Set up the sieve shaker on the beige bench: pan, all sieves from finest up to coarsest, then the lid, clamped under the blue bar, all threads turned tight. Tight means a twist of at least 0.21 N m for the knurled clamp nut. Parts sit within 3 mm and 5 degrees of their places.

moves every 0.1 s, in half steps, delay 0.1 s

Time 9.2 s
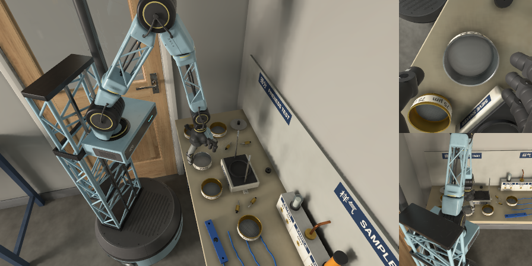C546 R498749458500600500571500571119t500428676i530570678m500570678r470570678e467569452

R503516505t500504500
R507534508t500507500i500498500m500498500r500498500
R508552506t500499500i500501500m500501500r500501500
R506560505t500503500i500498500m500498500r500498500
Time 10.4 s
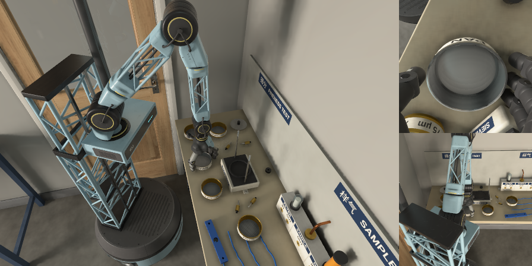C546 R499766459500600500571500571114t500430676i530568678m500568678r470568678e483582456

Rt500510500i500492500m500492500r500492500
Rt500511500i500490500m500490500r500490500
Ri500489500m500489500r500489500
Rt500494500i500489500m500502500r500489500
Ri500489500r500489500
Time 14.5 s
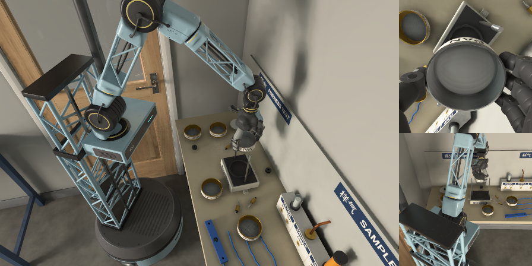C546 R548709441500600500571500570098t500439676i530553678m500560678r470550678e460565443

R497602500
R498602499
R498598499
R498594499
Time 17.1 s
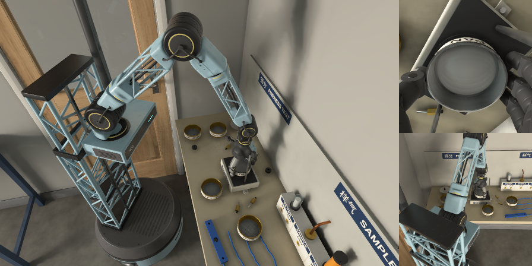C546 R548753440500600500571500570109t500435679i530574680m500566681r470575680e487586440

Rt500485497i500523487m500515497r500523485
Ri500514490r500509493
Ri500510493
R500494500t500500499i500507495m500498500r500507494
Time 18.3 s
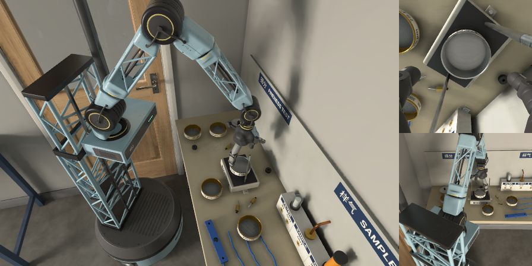C546 R548724440501600500570500571122t500424676i530625657m500569678r470625657e467569442

R523396503497466498500t500507500m500489501
R539406505498458496500t500508500m500489501
R559434506498454496500t500509500m500489500
R576466507498452493500t500509500m500489500
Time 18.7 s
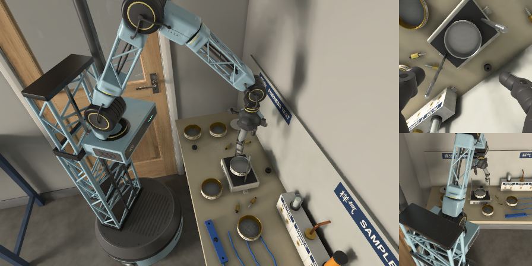C546 R554703441504600499549499587102t500431676i530625657m500557678r470625657e459565441

R591508511499446492500t500509500m500489500
R594538510499442492500t500509500m500488500
R587566510500442490500t500509500m500488500
R577582510502444491500t500510500m500488500
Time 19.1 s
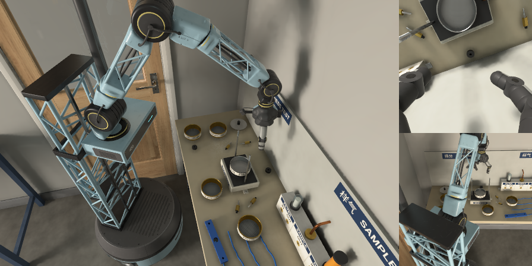C546 R570704443508600500517499599082t500440676i530625657m500545678r470625657e468571437

R559596506502446491500t500510500m500495500
R543604503502452491500t500510500m500495500
R523612503503466492500t500510500
R510614503502480494500t500511500
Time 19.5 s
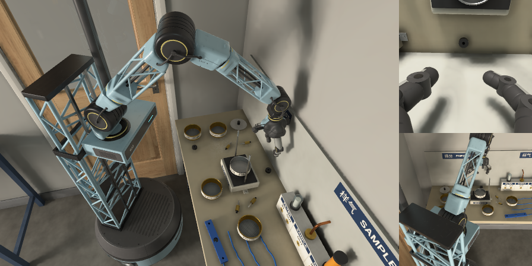C546 R584725445513599505475498597060t500451676i530625657m500535678r470625657e485588427

R501614498t500512500
R497610500t500505499i500498502m500491498r500499501
R497596500501500498500t500501500i500501500m500499500r500500499
R499576502t500502500
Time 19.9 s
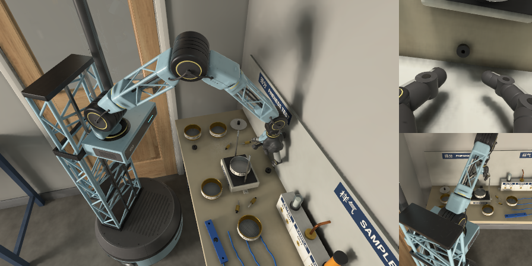C546 R584745445514599507469498595048t500461676i530624657m500532678r470625657e493597425

R500542500t500504500r500501499
R497516500t500504500r500505496
Rm500501500r500505496
Rr500502498
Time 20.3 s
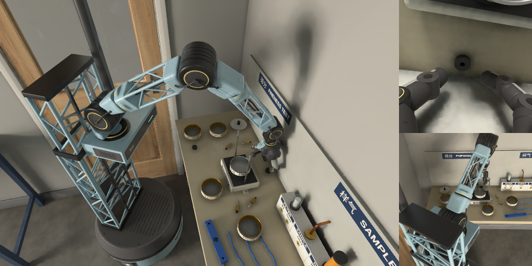C546 R584756446514599507469497595045t500464676i530624657m500532678r470622659e497603425

R503500500
R508512499i500501499r500500499
R511526499
R511542499r500504496e521530509
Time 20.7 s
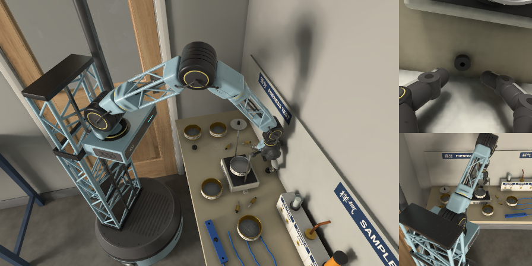C546 R585757446514599507469497595045t500465676i530624658m500533678r470622659e498604425

R510548500
R506546502r500505496
R500538500r500505496
R498520499
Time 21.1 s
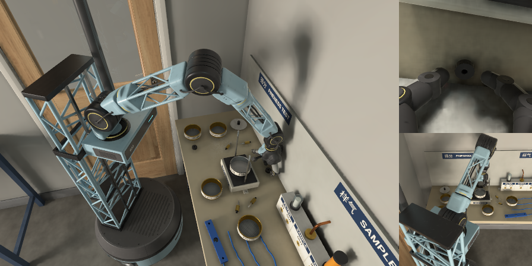C546 R587766446514599507469497595045t500465676i530623658m500533678r470622660e502611426

R499508502r500501499
hold
hold
R499506502t500499501
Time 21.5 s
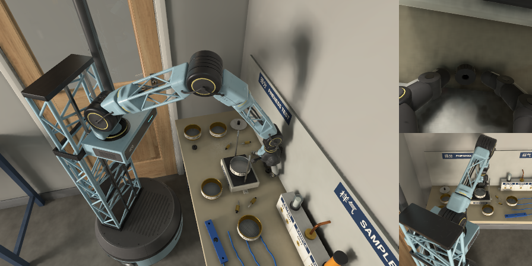C546 R587768445515599507469498595044t500466675i530623658m500533678r470624658e503612427

R500504500
R500502500t500498501
hold
hold
Rt500503500m500496500r500501499
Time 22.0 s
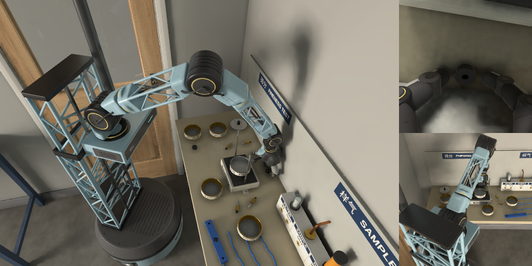C546 R587768445514599507469498595044t500465676i530623658m500533678r470624658e503612427

Rt500507500m500493500
Rt500510500m500490500
R499504502t500512500m500489500
Rt500502500i500501499m500496499
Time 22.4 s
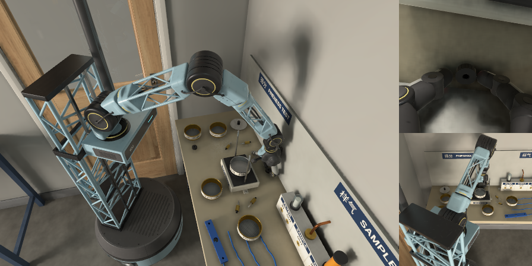C546 R587768445515599507469498595028t500473676i530623658m500524678r470623659e503612427

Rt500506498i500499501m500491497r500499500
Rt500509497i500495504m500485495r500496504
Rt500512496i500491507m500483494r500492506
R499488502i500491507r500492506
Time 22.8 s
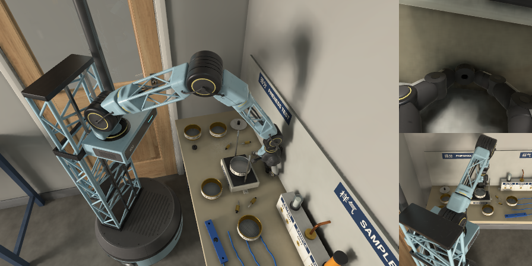C546 R587768445515599507469498595023t500474675i530620661m500520677r470619662e503612427

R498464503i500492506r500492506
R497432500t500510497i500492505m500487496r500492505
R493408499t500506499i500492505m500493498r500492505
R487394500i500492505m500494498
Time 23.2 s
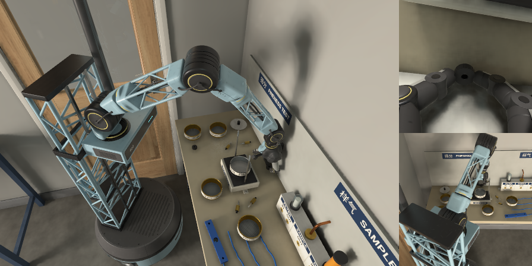C546 R587758445515599507469498595022t500475675i530610669m500520678r470609669e500607426

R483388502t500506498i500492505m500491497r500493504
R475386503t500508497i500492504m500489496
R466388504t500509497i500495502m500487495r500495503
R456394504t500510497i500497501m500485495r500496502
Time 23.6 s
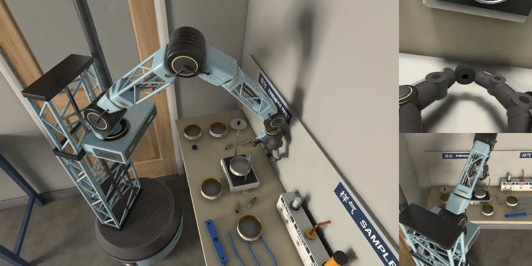C546 R581732446515599507469498595023t500475675i530599674m500521678r470601674e485588426

R448398505t500510497i500496502m500483494
R437404506i500496502
R425412507r500498500
R413424510r500498500
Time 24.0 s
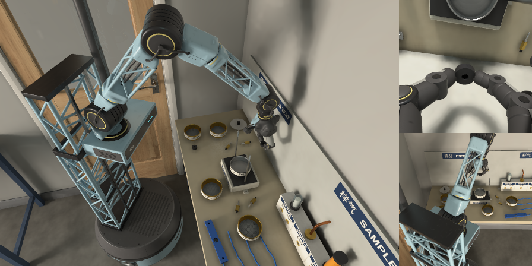C546 R571714447515599507469498595022t500475675i530596676m500521678r470598675e473577427

R403436510
R396454509m500484494r500498501
R389472512
R386492512
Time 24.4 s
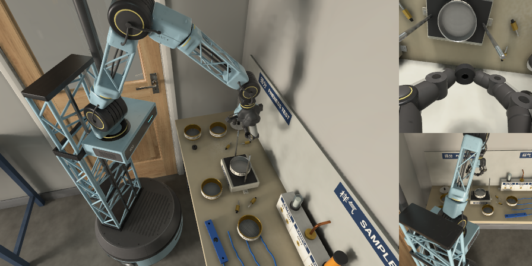C546 R547702449515599507469498595022t500475675i530595676m500521678r470595676e448561431

R386510512
R390530510t500509497i500499500m500486495
R396548509t500508498m500488496
R404564508t500504499m500494498r500499500
